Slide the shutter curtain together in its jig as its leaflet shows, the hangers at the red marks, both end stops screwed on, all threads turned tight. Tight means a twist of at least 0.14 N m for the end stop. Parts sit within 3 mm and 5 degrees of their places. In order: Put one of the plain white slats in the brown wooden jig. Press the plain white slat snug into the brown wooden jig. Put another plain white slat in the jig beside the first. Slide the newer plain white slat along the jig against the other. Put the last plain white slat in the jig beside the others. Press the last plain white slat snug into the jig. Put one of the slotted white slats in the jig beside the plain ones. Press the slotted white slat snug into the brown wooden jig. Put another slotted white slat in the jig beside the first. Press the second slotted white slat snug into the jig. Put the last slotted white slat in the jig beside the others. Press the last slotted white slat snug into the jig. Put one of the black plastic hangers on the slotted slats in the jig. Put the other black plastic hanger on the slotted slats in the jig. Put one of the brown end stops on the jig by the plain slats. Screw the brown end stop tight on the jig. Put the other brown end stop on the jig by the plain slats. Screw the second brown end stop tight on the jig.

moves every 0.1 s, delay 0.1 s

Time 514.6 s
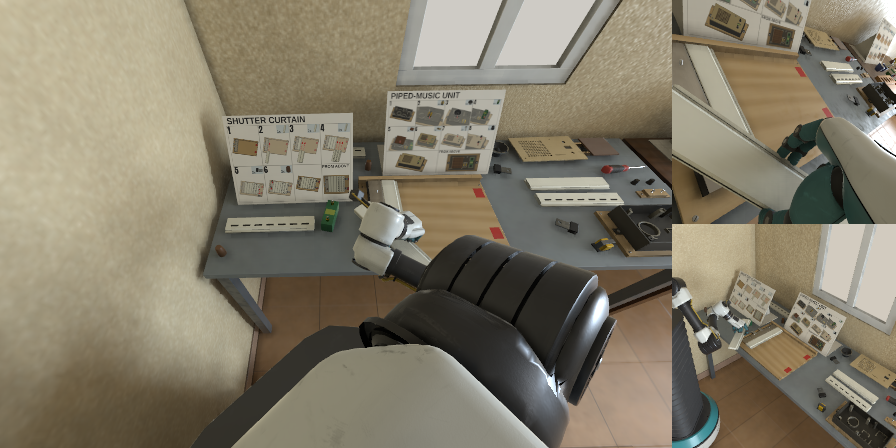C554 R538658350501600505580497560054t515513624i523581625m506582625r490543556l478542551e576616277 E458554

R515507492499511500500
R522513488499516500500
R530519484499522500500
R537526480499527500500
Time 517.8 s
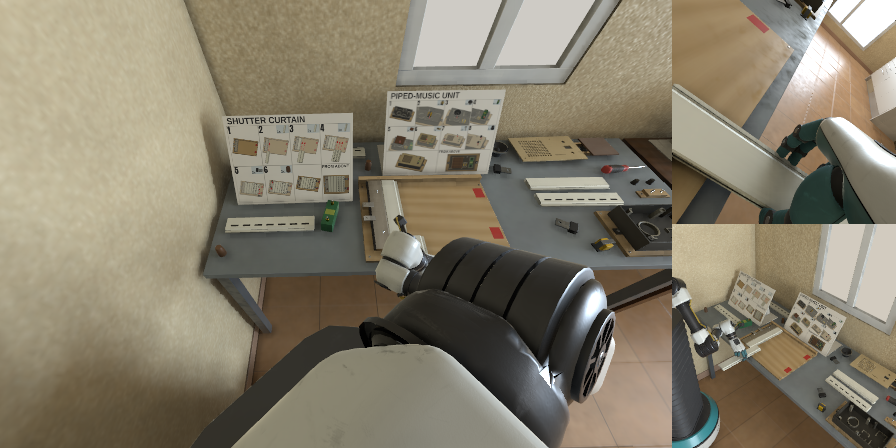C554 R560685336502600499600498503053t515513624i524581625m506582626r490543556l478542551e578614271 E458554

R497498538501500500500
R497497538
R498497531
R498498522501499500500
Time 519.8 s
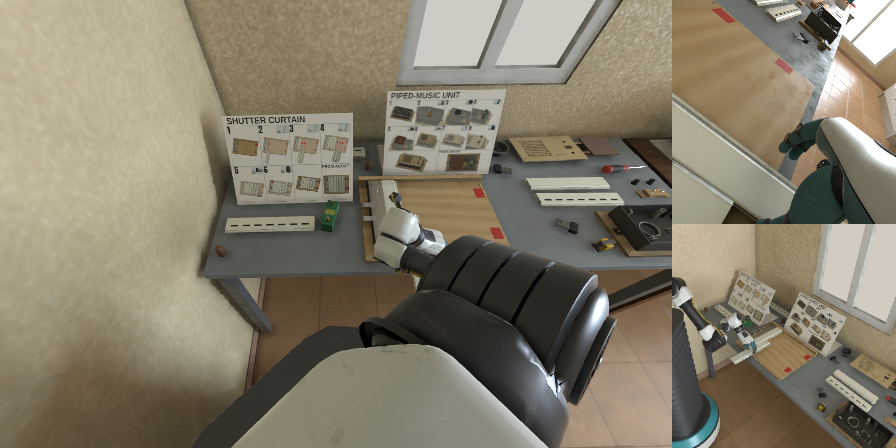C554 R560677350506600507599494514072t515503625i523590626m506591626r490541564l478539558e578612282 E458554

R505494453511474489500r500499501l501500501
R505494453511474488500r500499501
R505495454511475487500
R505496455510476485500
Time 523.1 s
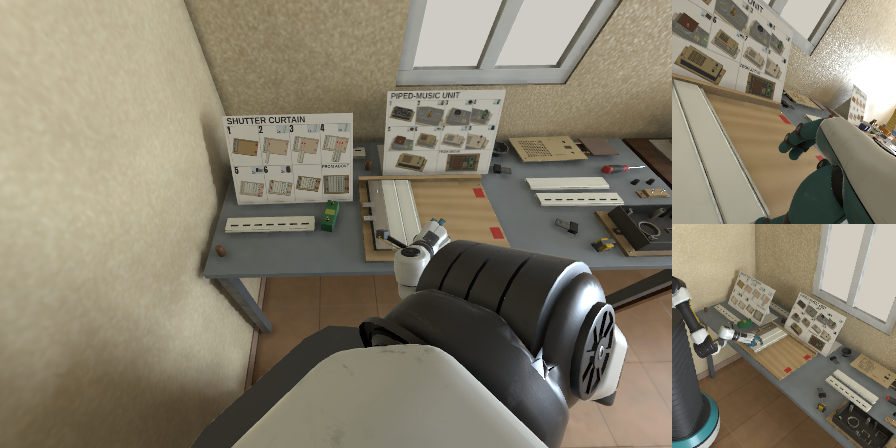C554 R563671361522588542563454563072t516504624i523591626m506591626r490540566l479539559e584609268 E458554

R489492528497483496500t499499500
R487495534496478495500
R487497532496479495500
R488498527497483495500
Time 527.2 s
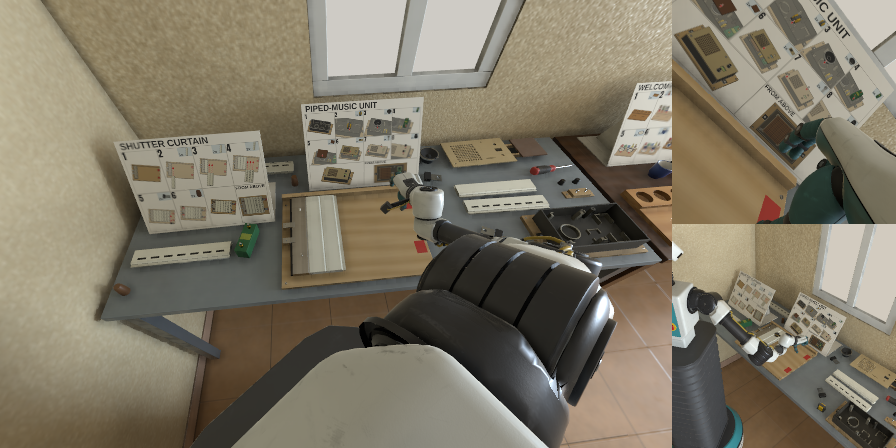C554 R547670401506594534478468592075t515502624i523591626m506592625r490540566l479539559e583602296 E458554

B484458490
B484458490
B485458491
B485459491
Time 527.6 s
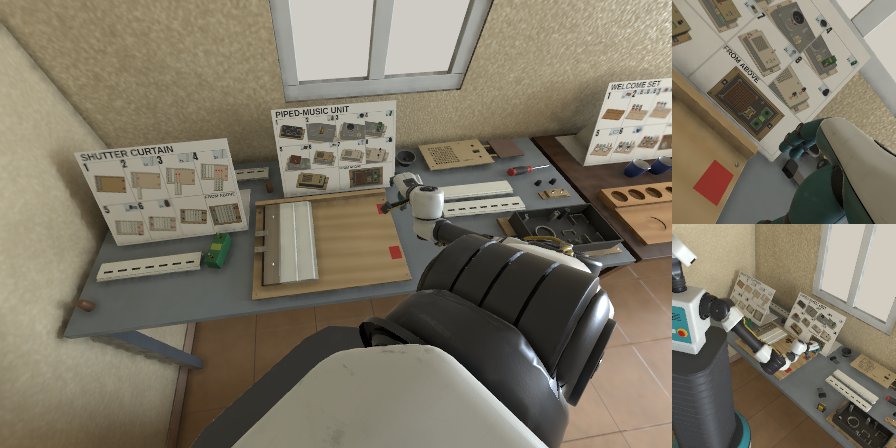C554 R547670401506594534478468592075t515502624i523591626m506592625r490540566l479539559e585602296 E458554

B485460491
B485460491
B486462492
B486464492
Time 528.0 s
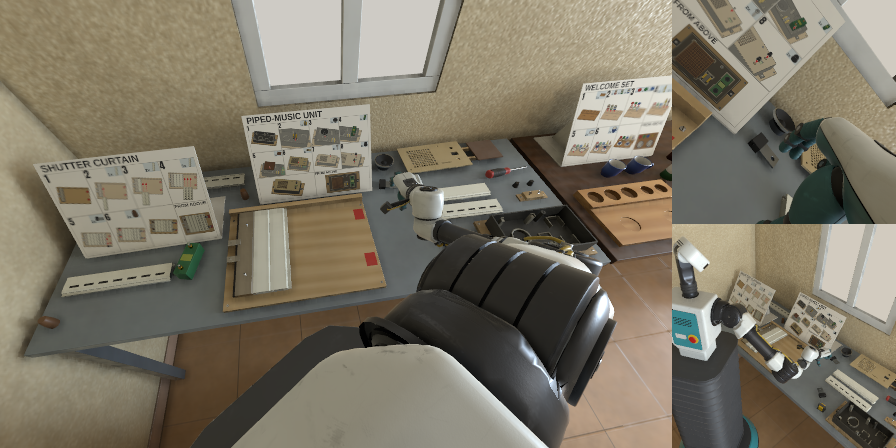C554 R547670401506594534478468592075t515502624i523591626m506592625r490540566l479539559e583602296 E458554

B487465492
B487466493
B488469493
B489471494
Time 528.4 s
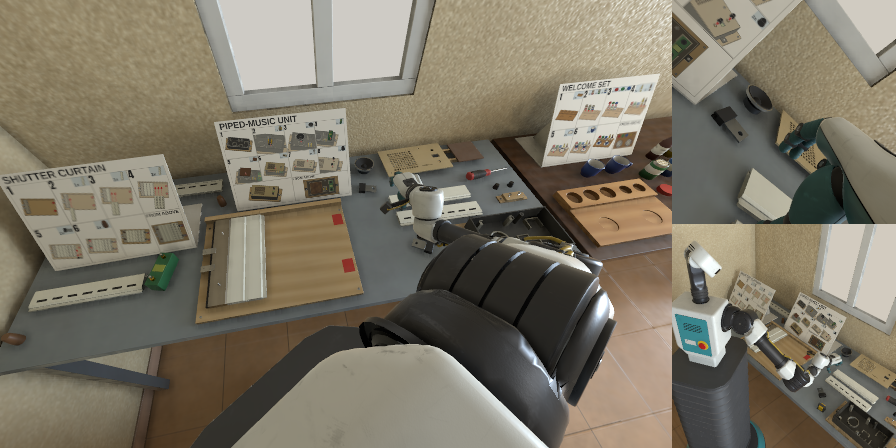C554 R547670401506594534478468592075t515502624i523591626m506592625r490540566l479539559e582602296 E458554

B490472494
B491475495
B492478495
B493481495
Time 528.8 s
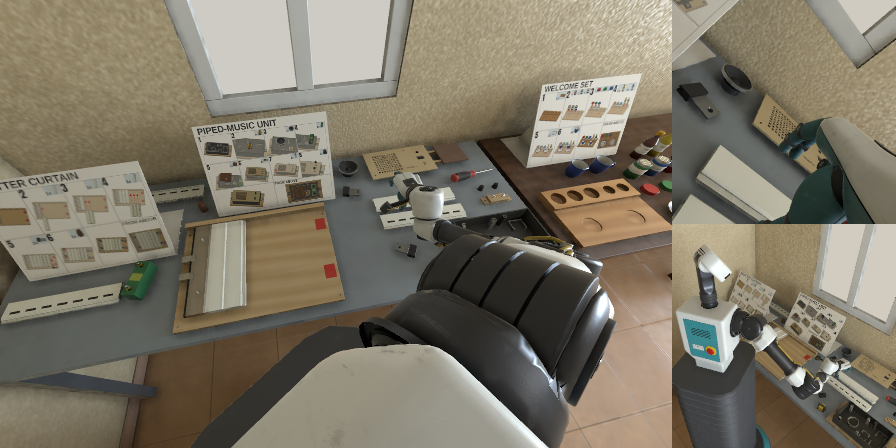C554 R547670401506594534478468592075t515502624i523591626m506592625r490540566l479539559e582602296 E458554

B494483496
B494486497
B495488498
B497491498
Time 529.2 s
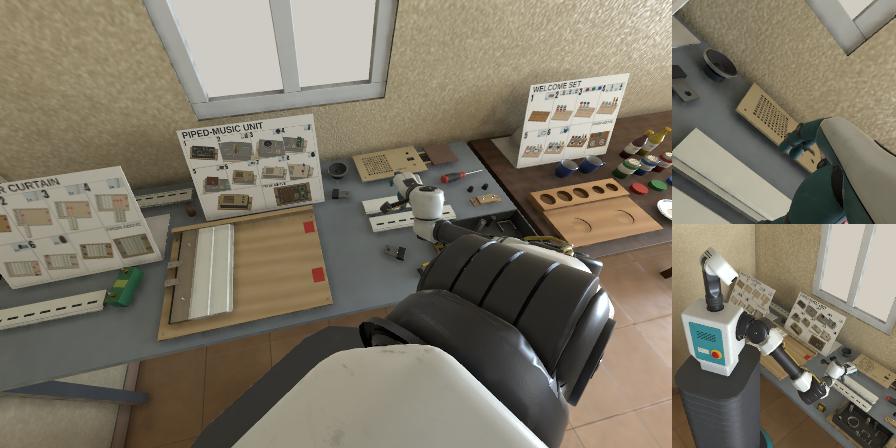C554 R547670400506594534478468592075t515502624i523591626m506592625r490540566l479539559e583602296 E458554

B498494499
hold
hold
hold
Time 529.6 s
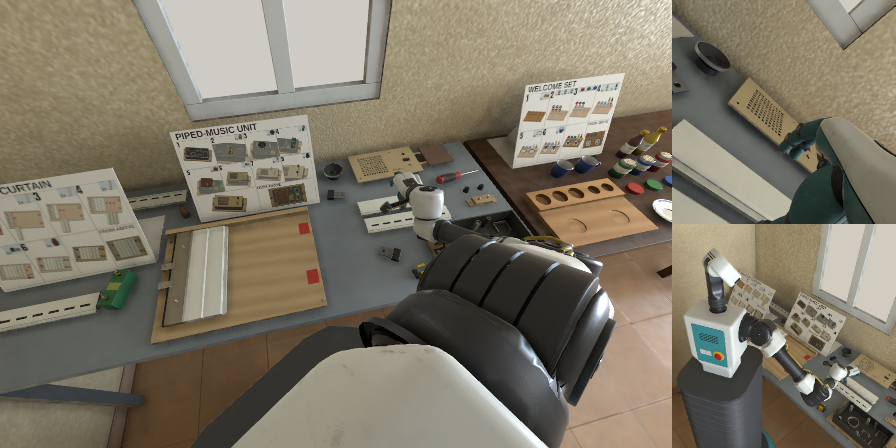C554 R547670401506594534478468592075t515502624i523591626m506592625r490540566l479539559e582602295 E458554

hold
hold
R504505506495500501500t500503500i500499500m500498500
R507510511489500502500t500504500
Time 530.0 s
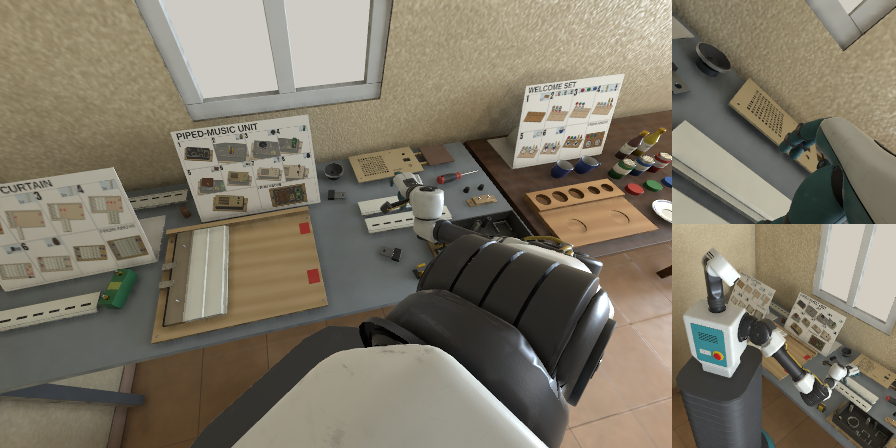C554 R547670401506594534478468592075t515502624i523591626m506592625r490540566l479539559e583602296 E458554

R507513515487500502500t500503500i500499500m500498500
R507515515486500502500t500505500i500498500m500498500
R507516514486500502500t499500500
R506515513486499502500
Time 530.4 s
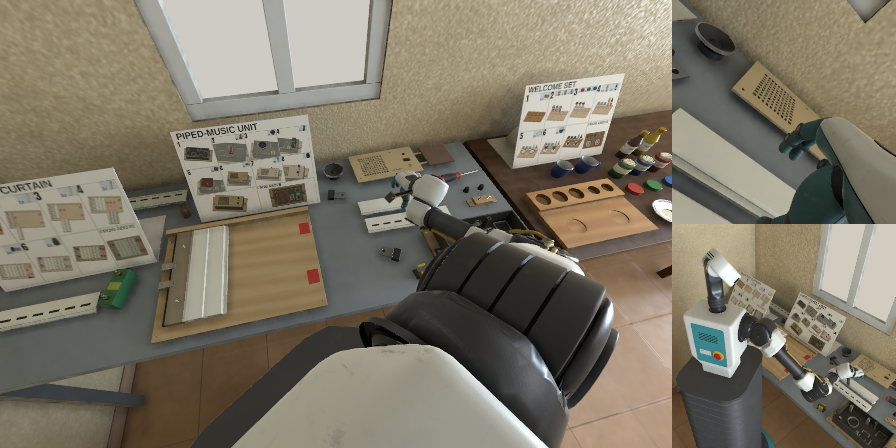C554 R551676406503598517479484596069t516506624i523590626m506590625r490540566l479539559e576605301 E458554

R505516510488499502500
R502516507492500502500
R501516502496500500500
R500514500t500505500i500496500m500495500
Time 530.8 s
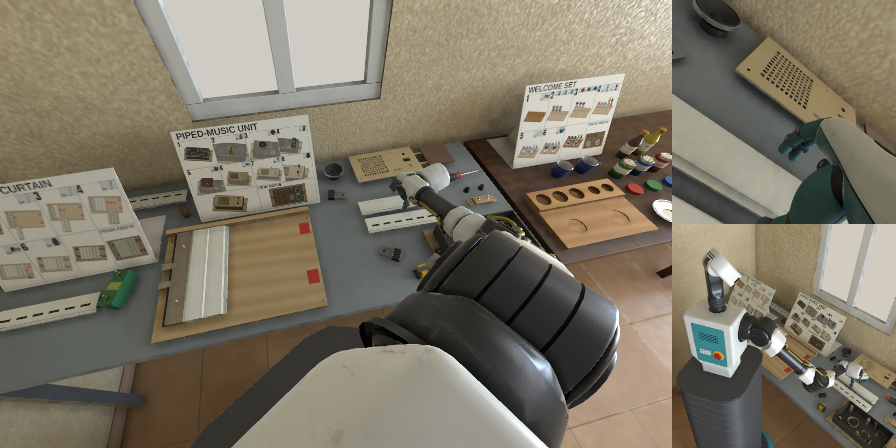C554 R553684410500600501479499598069t515505624i523589626m506589625r490540566l479539559e565607310 E458554

R499508498
R499502498500500500500t500505500i500496500m500495500
Rt500505500i500496500m500495500
Rt500505500i500496500m500495500
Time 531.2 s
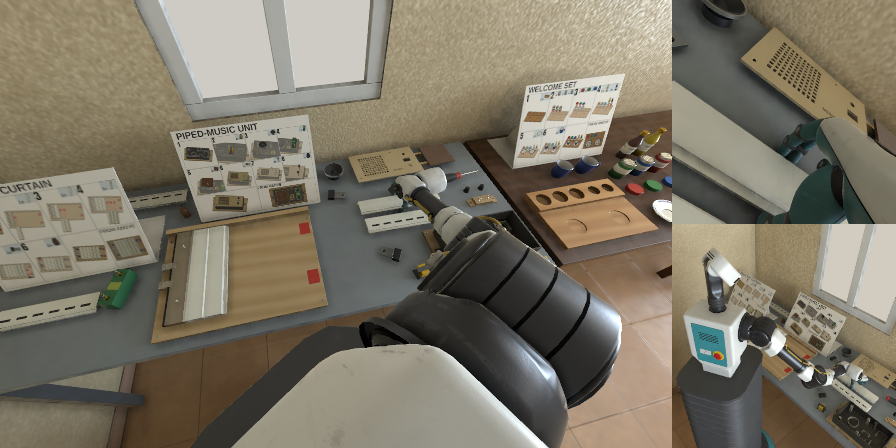C554 R553688410500600500478500598060t515509624i523585626m506585625r490540566l479539559e561609312 E458554

Rt500504500i500495500m500495500
Rt500502500i500499500m500499500
Rt501509499i500497499m500496499r500500498l500500499
Rt501515499i500494500m500493499r500500497l500500497
Rt501516499i500493500m500492499r500500497
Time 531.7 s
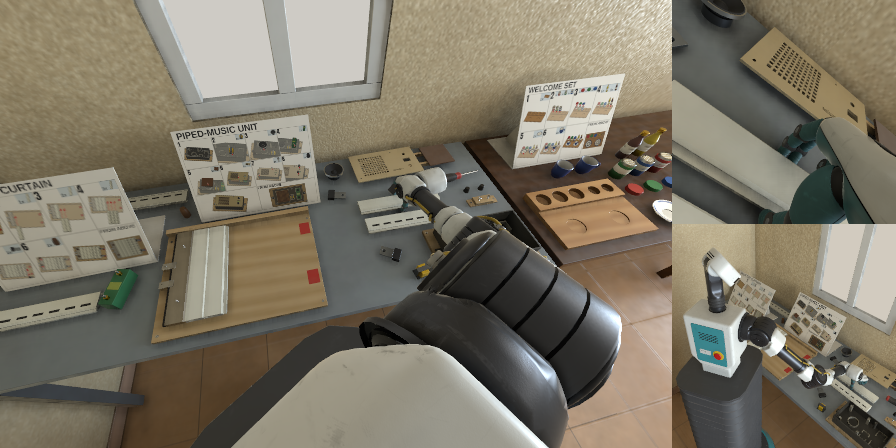C554 R553688410500600500478500598055t515512624i523582625m506582625r490540565l479539559e561609312 E458554

R499498498t501517498i499491499m500491498r500500497l501500497
R499493499r500500497
R499486499r500500497l501501498
R499476500m499491499r500500497l500500498
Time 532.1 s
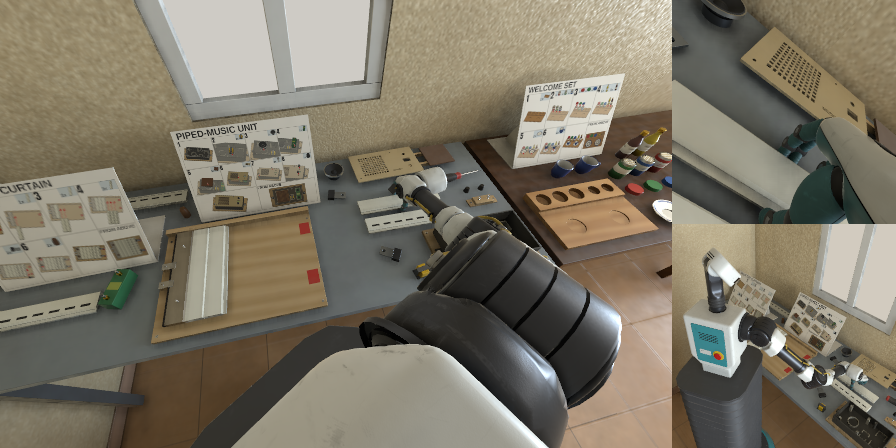C554 R553687410500600500479500598054t515513625i523582625m507582625r490540561l479539555e561608312 E458554

R500470499
R499472498r500501497l500500498
R499477498
R499487499
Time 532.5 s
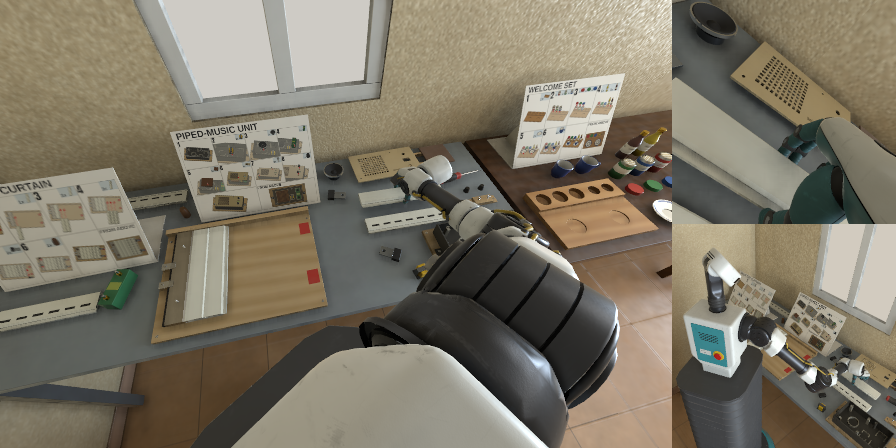C554 R553677410500600500478500598054t515513624i523581625m506581625r490540558l479540553e569604310 E458554

R499493500t500517498r499501499l500501499
hold
hold
Ri500492500r500502499l500501499
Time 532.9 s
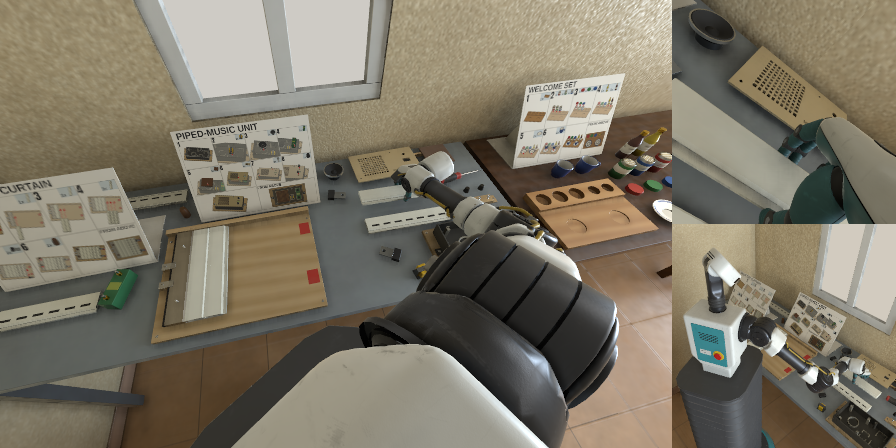C554 R553675410500600500478500598054t515513625i523581625m506581625r490541557l478541552e572602310 E458554

hold
hold
R500497498
hold
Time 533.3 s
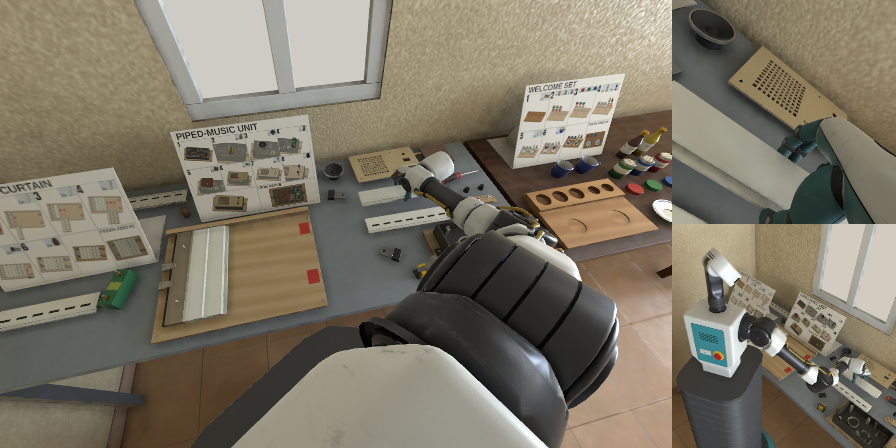C554 R553675410500600500478500598054t515513625i524581626m506581625r490543556l478542551e572602310 E458554

hold
hold
R491496497502499500500
R482495496505497500500
R470495495508495500500
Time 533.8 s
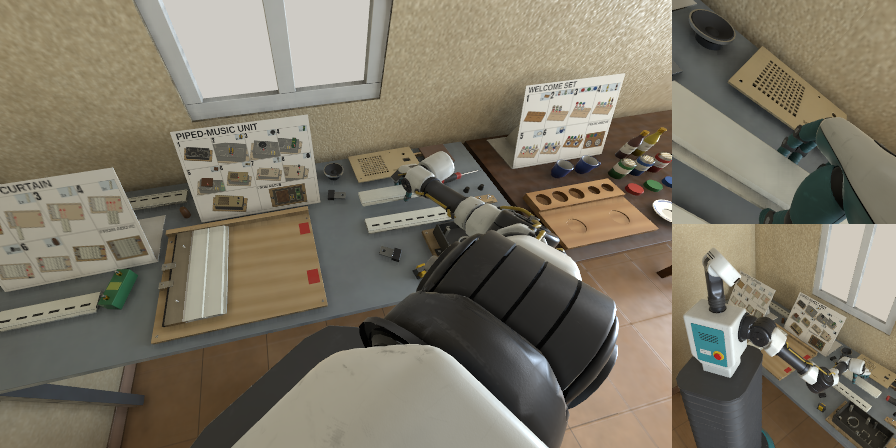C554 R552675410500600501478499598054t515513625i524581626m506581625r490543556l478542551e572602310 E458554

R464496495510494500500
R468497495509495501500
R477498497507497501500
R476499497507497500500
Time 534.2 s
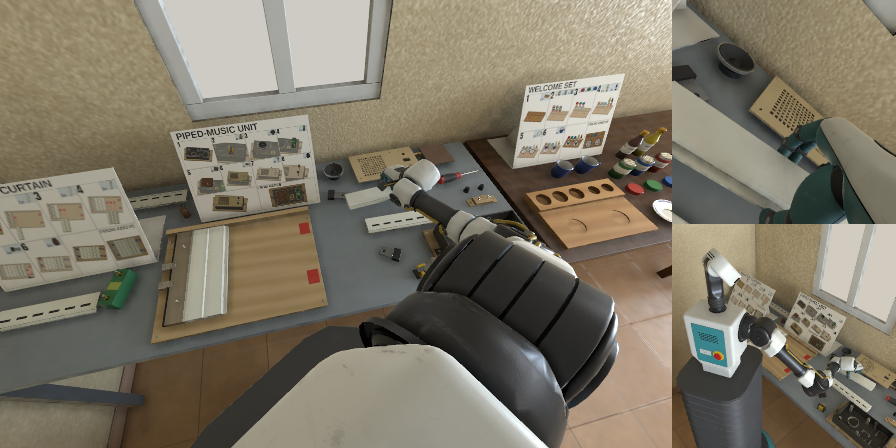C554 R540674409499599513471488595054t515513625i524581626m506581625r490543556l478542551e571606305 E458554

R471500496508496500500
R472501496507495500500
R477501497506496500500
R486500498504498500500
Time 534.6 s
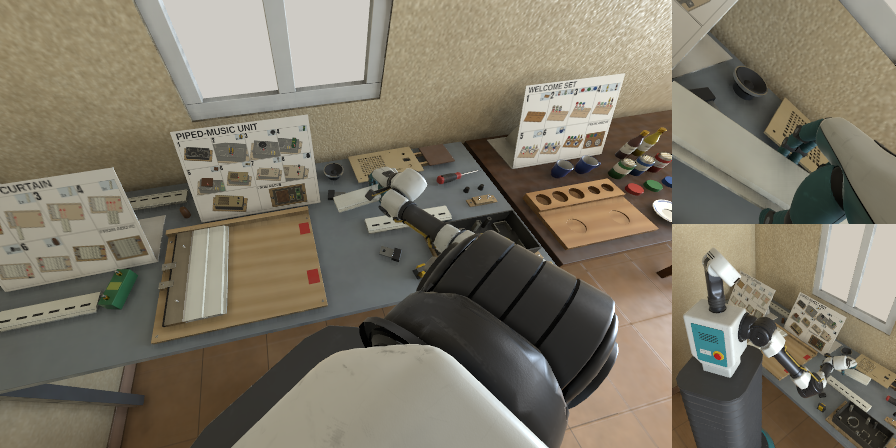C554 R530674408498597522466478592054t515513625i524581626m506581625r490543556l478542551e566612302 E458554

hold
hold
R500499499
hold
